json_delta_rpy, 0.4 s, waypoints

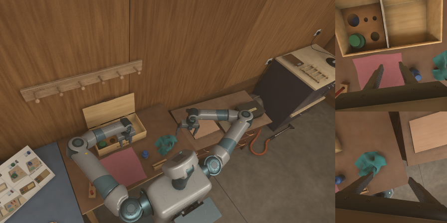R 440 -405 161, 0 0 -100, -45 -89 0, 128. L 579 36 131, 1 0 -100, 0 -100 0, 57. Base. Camera -151 355 1537, 47 -42 -77, -51 -85 14

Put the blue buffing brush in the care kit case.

{"right": {"position": {"x": 0.0, "y": -0.2, "z": -0.3}}, "left": {"position": {"x": -97.2, "y": -117.0, "z": -16.4}, "rotation": {"roll": 0.1, "pitch": 0.1, "yaw": 0.0}}, "base": {"forward": 0.0, "left": 0.1, "turn_left": 0.0}}
